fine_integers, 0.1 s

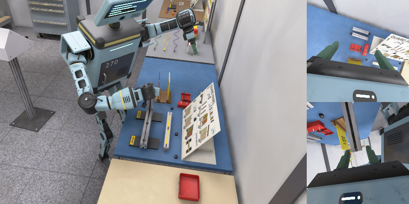R 389 32 216, -56 66 -50, -76 -64 1, 48. L 408 390 396, 34 30 -89, 68 -73 1, 110. Base. Camera 1202 -784 1043, -54 56 -63, 68 73 6
38924,3221,21604,-21847,10215,12664,4758,40830,39033,39575,-27015,-10671,-6561,11000,0,0,0

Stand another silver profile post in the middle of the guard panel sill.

39814,1642,23240,-21993,10198,12495,4758,42193,40274,35270,-27011,-13944,-6285,11000,10,8,2
